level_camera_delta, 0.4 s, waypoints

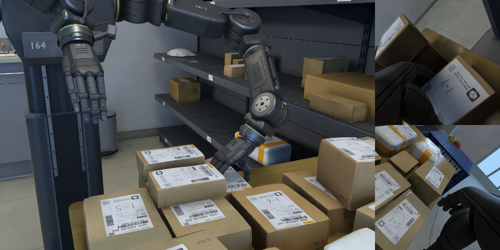R -169 162 604, 0 100 0, 45 0 -89, 81, tips 13 -10 103, 18 89 104, 3 90 105, -11 90 102, -24 88 86. L 98 387 764, 0 100 0, 96 0 28, 81, tips 13 15 101, 18 -93 102, 4 -93 103, -10 -93 101, -24 -92 83. Camera 422, 0 30 95, 100 -1 0

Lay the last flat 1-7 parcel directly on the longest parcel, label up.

R500500500500500500500 L500500500500500500487t500493502i500501500m500512502r500512502l500512508
